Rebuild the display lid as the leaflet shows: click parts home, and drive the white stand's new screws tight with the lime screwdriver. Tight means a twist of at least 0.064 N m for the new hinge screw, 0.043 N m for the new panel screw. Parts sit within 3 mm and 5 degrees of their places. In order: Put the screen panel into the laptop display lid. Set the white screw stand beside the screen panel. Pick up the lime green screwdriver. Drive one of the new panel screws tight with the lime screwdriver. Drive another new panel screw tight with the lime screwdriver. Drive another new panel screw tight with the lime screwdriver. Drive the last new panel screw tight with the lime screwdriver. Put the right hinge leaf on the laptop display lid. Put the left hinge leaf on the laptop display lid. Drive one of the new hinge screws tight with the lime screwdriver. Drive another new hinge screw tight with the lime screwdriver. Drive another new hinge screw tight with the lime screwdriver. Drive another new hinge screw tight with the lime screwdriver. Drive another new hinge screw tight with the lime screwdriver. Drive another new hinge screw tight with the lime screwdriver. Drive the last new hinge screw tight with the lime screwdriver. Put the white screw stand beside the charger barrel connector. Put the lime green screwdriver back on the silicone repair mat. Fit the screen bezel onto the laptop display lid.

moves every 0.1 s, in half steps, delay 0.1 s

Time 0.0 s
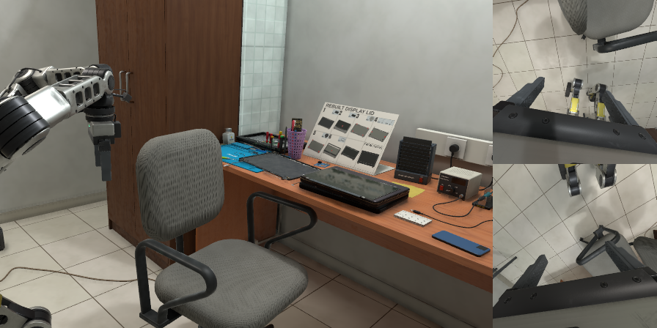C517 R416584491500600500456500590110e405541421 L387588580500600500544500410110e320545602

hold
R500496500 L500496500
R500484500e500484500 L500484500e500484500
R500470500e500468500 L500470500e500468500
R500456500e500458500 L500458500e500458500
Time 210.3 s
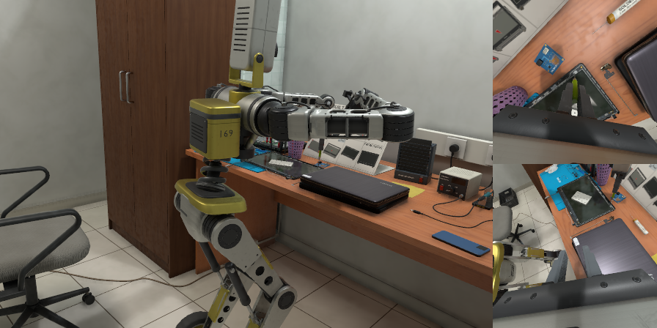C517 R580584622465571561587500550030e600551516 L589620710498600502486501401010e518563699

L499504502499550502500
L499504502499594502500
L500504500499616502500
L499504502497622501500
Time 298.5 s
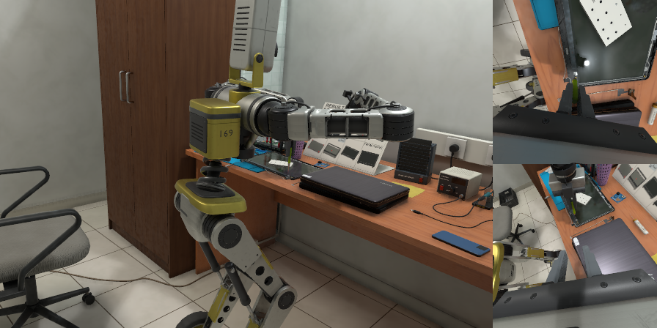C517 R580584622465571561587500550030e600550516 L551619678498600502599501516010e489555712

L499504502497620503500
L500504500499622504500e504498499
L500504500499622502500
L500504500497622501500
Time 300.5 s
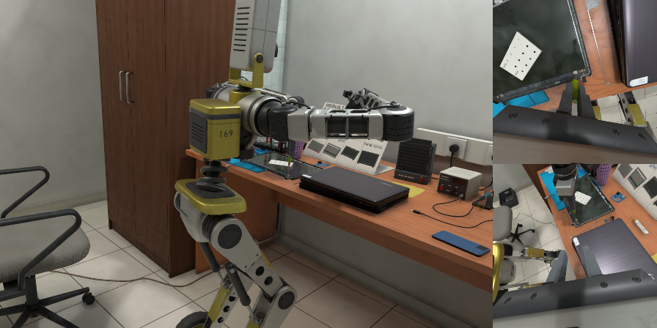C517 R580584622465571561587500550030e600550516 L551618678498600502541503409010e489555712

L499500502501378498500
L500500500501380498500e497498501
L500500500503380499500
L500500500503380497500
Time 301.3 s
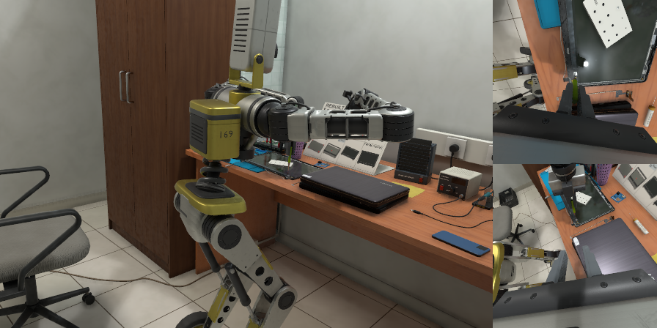C517 R580584622465571561587500550030e600551516 L550619678498600502581501559010e489555712

L500508500501474498500
L500506500
L500504500500508500500
L500504500499550502500
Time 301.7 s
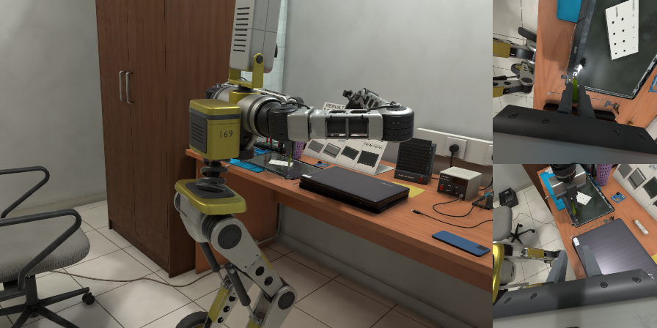C517 R580584622465571561587500550030e600551516 L550619678498600502575500566010e489555712

L500504500497596501500
L500504500497618503500e500496500
L500504500497622503500
L500504500497622503500
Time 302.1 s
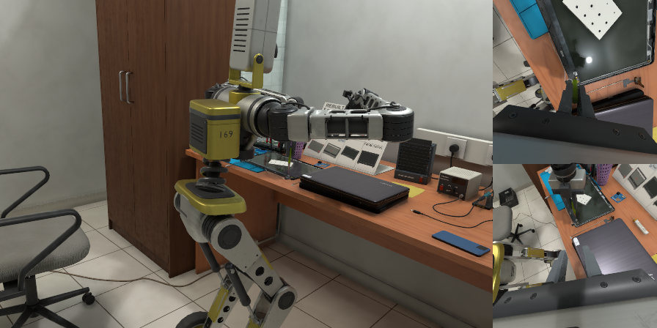C517 R580584622465571561587500550030e600551516 L551619678498600502600502494010e489555712

L500504500497622503500
L500506500497622501500e503496499
L500506500497622501500
L500504500497622501500
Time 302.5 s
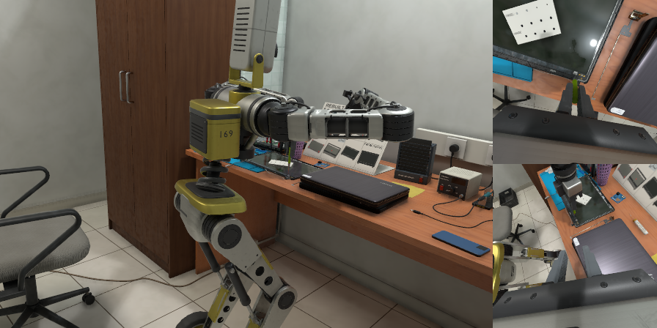C517 R580584622465571561587500550030e600550516 L551619678499600502557502418010e489554712

L500504500499622504500
L500504500499622504500
L500504500497614503500
L500506500497572501500e500496500
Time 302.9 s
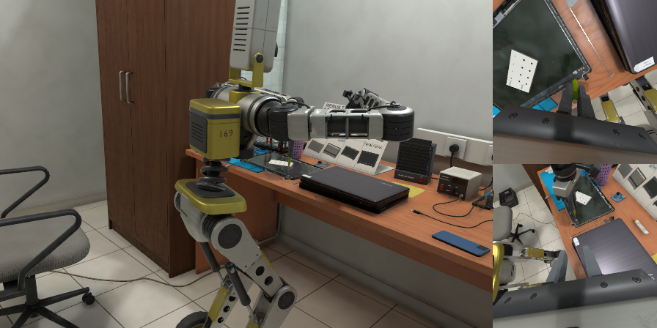C517 R580584622465571561587500550030e600550516 L551619678498600502473501404010e490555712

L500504500500526500500
hold
hold
hold
L500498500500490500500
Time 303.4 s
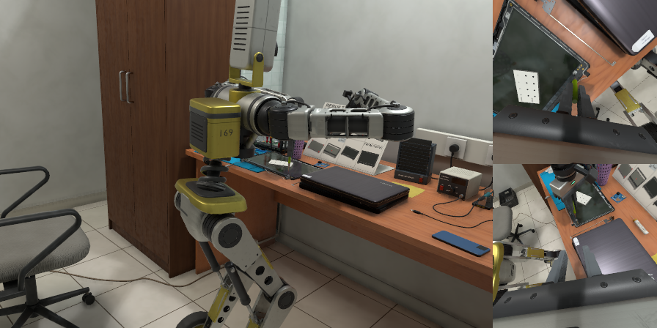C517 R580584622465571561587500550030e600550516 L551619678498600502462501407010e490554712

L500492500500480500500
L502492501500484500500
L502494501
hold
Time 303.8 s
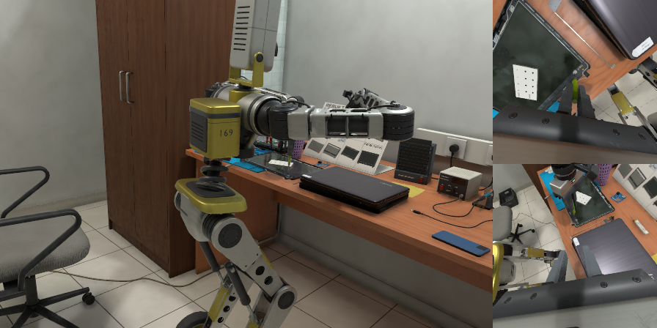C517 R580584622465571561587500550030e600550516 L551618678498600502471501404010e490554712

hold
L500494500500498500500
L500486500500496500500
L499478504501482498500
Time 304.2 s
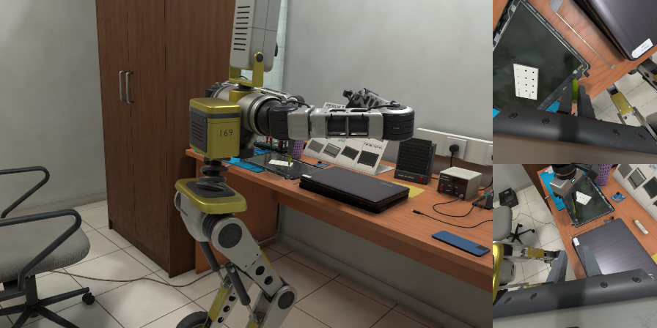C517 R580584622465571561587500550030e600550516 L551617678498600502472501404010e490553712

L497474508501464498500
L496476516501438498500
L496482522503416499500
L496492524503400499500
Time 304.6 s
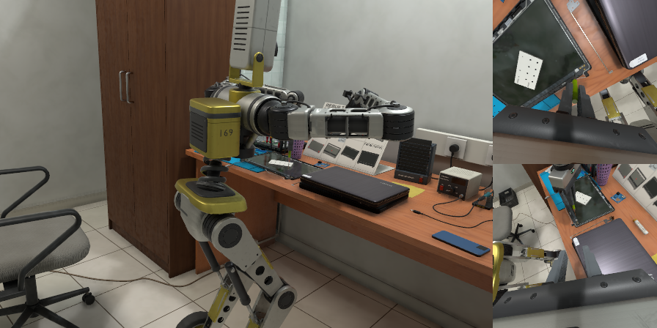C517 R580584622465571561587500550030e600550516 L550612680499600502507502400010e487552713

L495498526501392498500e482492502
L494500528501388498500
L494498528503388499500
L493498525503388499500
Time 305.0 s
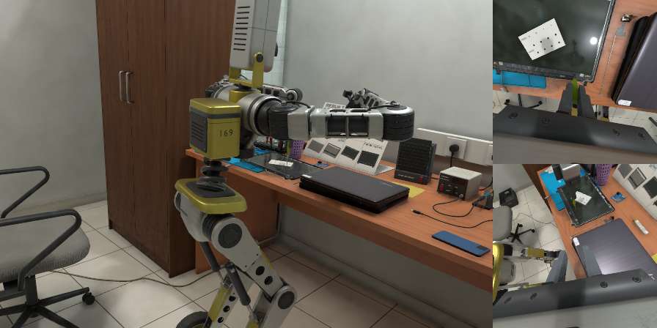C517 R580584622465571561587500550030e600550516 L549611686498600502577502436010e484551713

L495500526503388497500
L494500528503388497500
L494500528503388499500e482496502
L495498526501388498500e485494501
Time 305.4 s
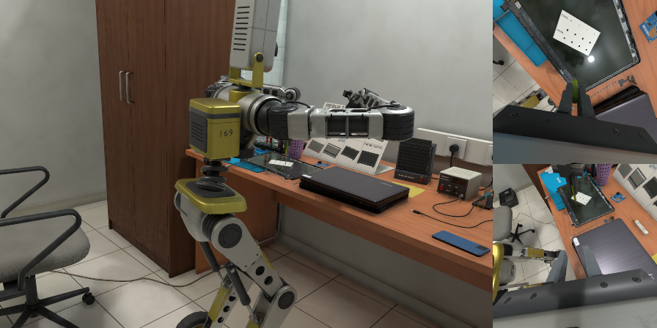C517 R580584622465571561587500550030e600550516 L548611692498600502599501514010e480552713

L495498526503388497500e485496501
L492500527503388499500
L494500528503388499500
L495498526503388499500
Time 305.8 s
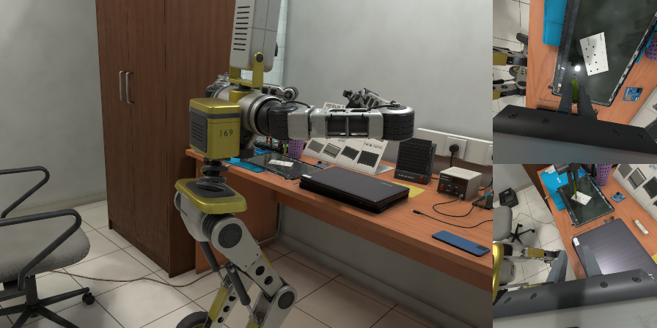C517 R580584622465571561587500550030e600550516 L546611697498600502556500583010e477552713

L495498526503388497500
L493500525503388497500e487496500
L494500528503388499500e487492500
L495498526503388499500
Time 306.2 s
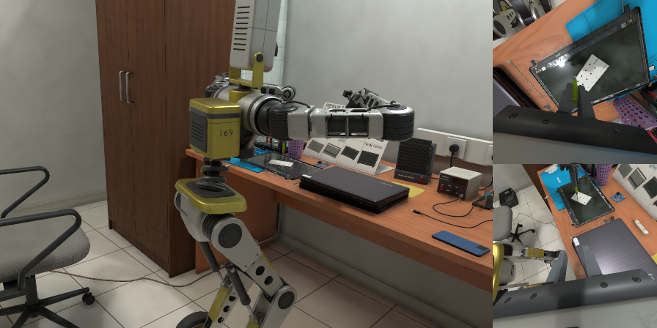C517 R580584622465571561587500550030e600550516 L545611703498600502475498597010e475551713

L495498526501388498500
L494498528503388497500
L492500527503388499500
L495500526503388499500
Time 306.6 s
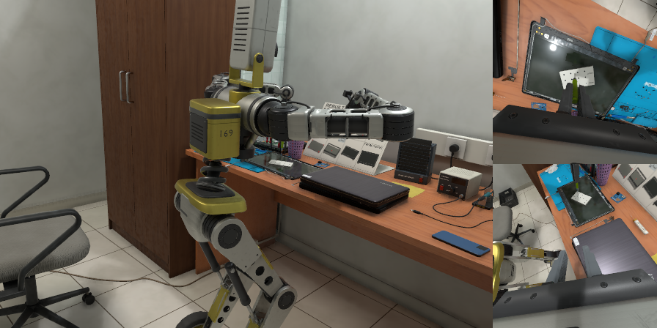C517 R580584622465571561587500550030e600550516 L544610709498600502411498546010e473552713

L495500526503388499500e494496500
L495498526503388499500e494496500
L495498526503386497500e492494499
L492500527503386499500
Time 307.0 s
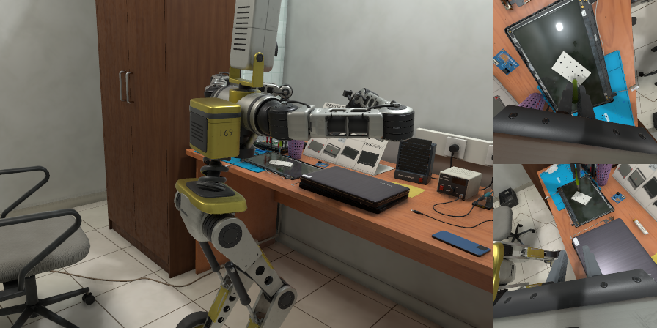C517 R580584622465571561587500550030e600550516 L543610714498600502406499465010e472551713

L494498528501390498500
L496500524501400498500
L495500519503414499500
L497498514503438499500
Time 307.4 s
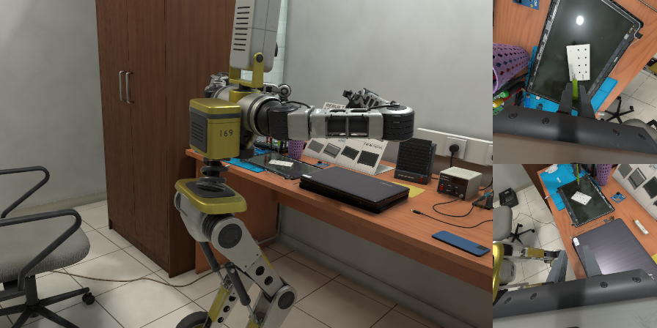C517 R580584622465571561587500550030e600550516 L542610720498600501458500409010e471552713

L499498508501462498500
L499500504500482500500
hold
hold
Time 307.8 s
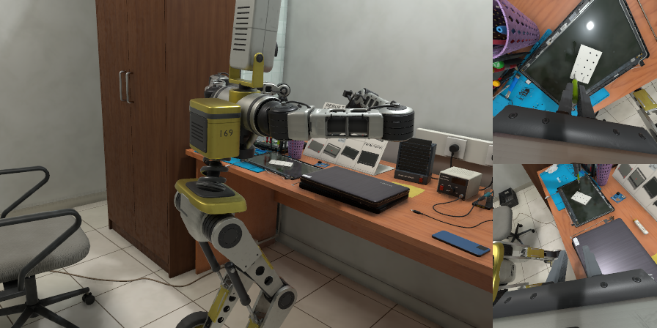C517 R580584622465571561587500550030e600550516 L541610722498600502482501402010e470552713

hold
hold
R499486504500500500470
R497478509
R489492530498504499500
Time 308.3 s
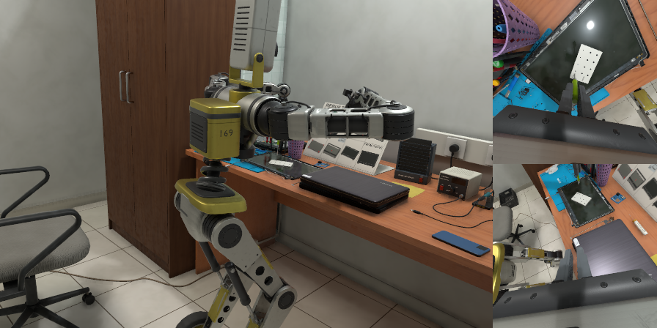C517 R579581623465571561587500550000e600549517 L541610722498600502482501402010e470552713

R482518555496506499500
R475548576496508499500
R470572587496508499500
R469582591496510499500
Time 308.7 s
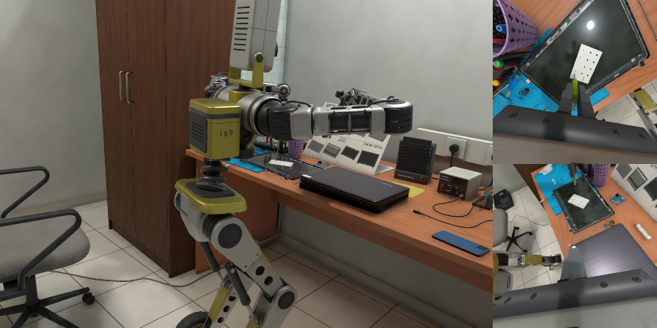C517 R574590638468573561589501546000e604549533 L541610722498600502482501402010e470552713

R469584591496510499500
R469582591496510499500
R469584591496510499500e489518607
R469584591498510499500
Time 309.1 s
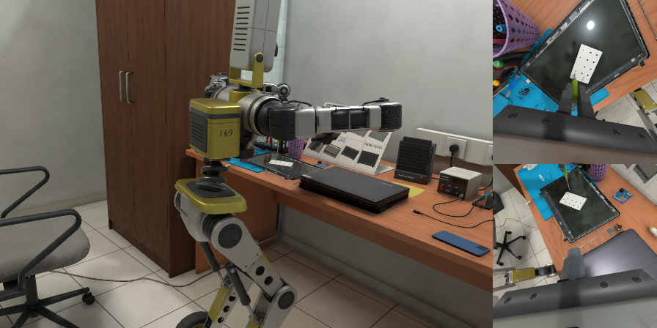C517 R567608658473575560592502539000e603553557 L541610722498600502482501402010e470552713

R469582591499510497500
R470582589497510497500
R471584585496510499500
R478582566498508499500
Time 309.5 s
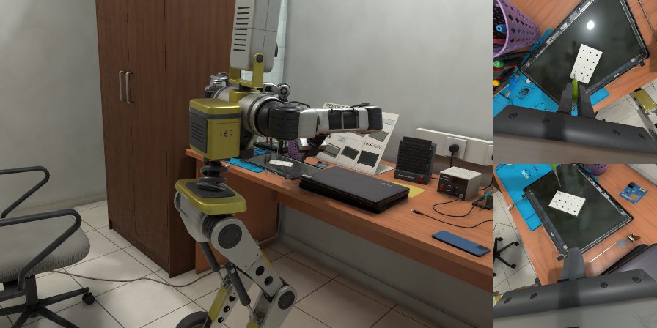C517 R561626677478577560594502533000e595562579 L541610722498600502482501402010e470552713

R486574544
R496554522501504498500
R499532508
R502514501
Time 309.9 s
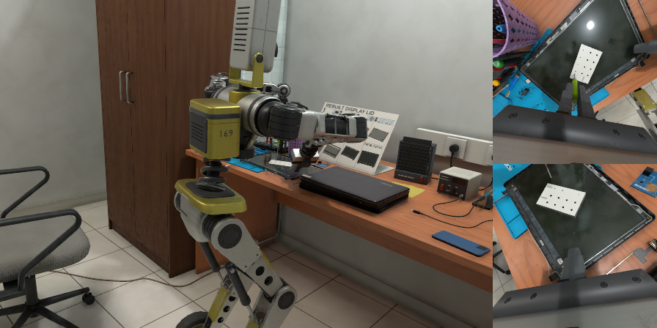C517 R559638683480577560595501530000e590570586 L541610722498600502482501402010e470552713

hold
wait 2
R500502500
R500504500
R500508500
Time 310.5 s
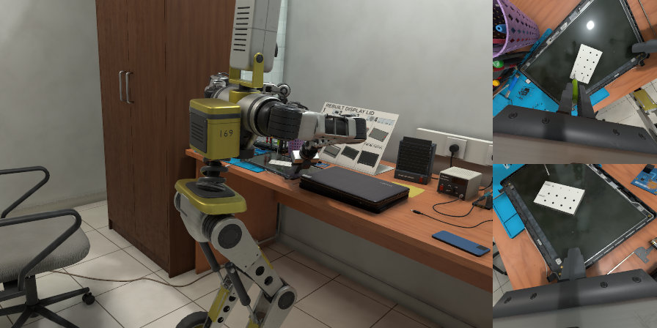C517 R559639683480577560595501530000e590570586 L541610722498600502482501402010e470552713

R499510502
R499508502
R500506500
hold
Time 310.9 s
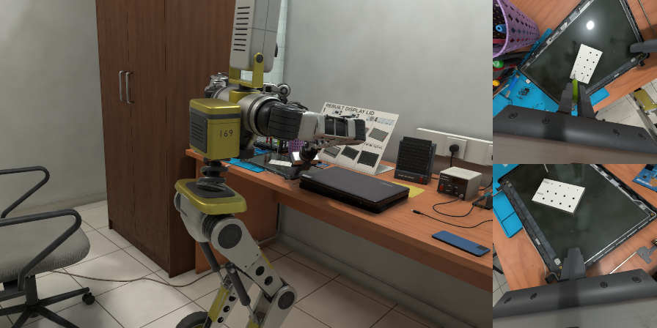C517 R559640683480577560595501530000e590571586 L541610722498600502482501402010e470552713

hold
hold
L501512498
L501522498
L501524498
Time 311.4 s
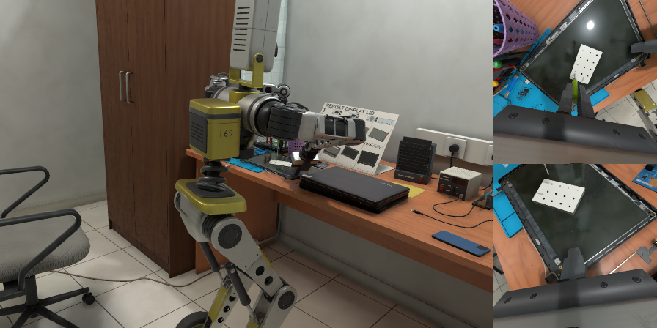C517 R559640683480577561595501530000e590571586 L541612721498600502482501402010e471553713

L500520500
L500516500
L500514500
hold
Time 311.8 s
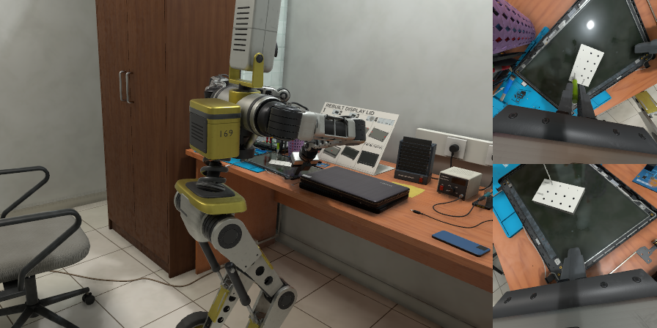C517 R559640683480577561595501530000e590571586 L541616721498600502482501402010e471554714

hold
L502500501
L502498501
L500496500
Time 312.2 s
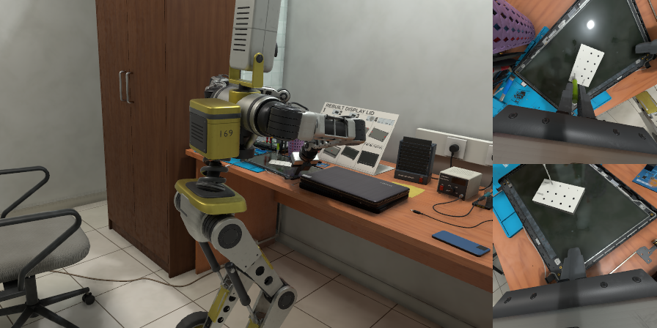C517 R559640683480577561595501530000e590571586 L541616721498600502482501402010e471554714

L500494500
hold
L501500503
L503500510
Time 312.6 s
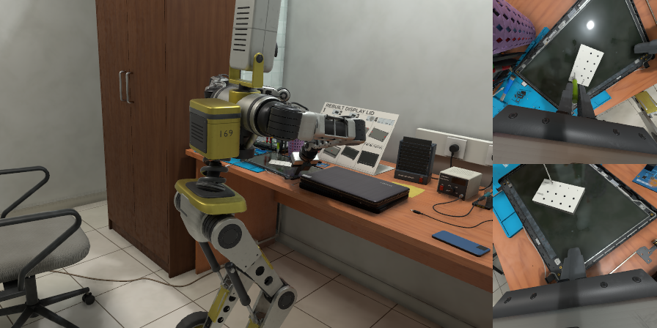C517 R559640683480577561595501530000e590571586 L541615721498600502482501402010e471554713

L503500514
L505500517
L506502519
L503510514e504492499
